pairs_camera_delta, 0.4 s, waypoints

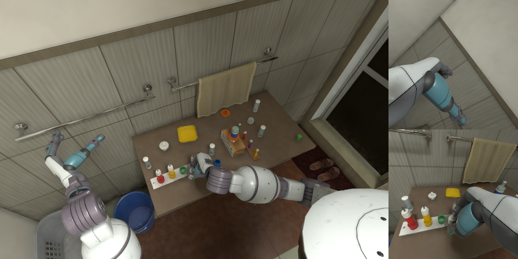R -4 192 1046, -40 49 78, 11 -82 57, 9, tips 21 36 153, 24 76 155, 9 54 84. L -367 26 700, 11 -75 65, 99 6 -10, 119, tips 21 13 152, 30 -130 154, 6 -130 154. Base. Camera 1106, -2 -57 -82

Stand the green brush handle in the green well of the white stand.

R: position x=-33 y=-48 z=-10 rotation rx=-0.5 ry=-7.1 rz=-10.1 grip=-9 thumb thumb_x=+2 thumb_y=+14 thumb_z=-3 index index_x=+2 index_y=-14 index_z=-4 middle middle_x=+0 middle_y=+1 middle_z=-5 | L: position x=+0 y=-1 z=+0 | base forward=+0 left=+0 turn_left=+0.0
